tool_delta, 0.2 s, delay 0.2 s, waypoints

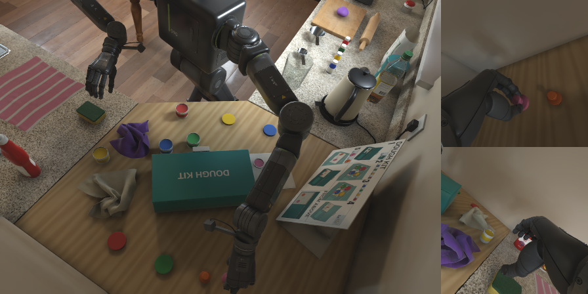R -318 835 718, -11 83 -55, -17 -56 -81, 72, tips 15 3 124, 21 91 125, 4 91 125, -12 91 122, -28 92 108. L 139 902 113, -1 100 -7, 9 7 99, 9, tips 15 -32 125, 23 -59 125, 6 -53 125, -10 -42 57, -22 -42 52. Base. Camera 988, 10 85 52, 99 -12 0

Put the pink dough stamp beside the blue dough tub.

R500500500499500500501t500500500i500500500m500500500r500500500l500500500 L536563446500501510491t500492498i499504499m501503499r500500500l500500500 B500500500
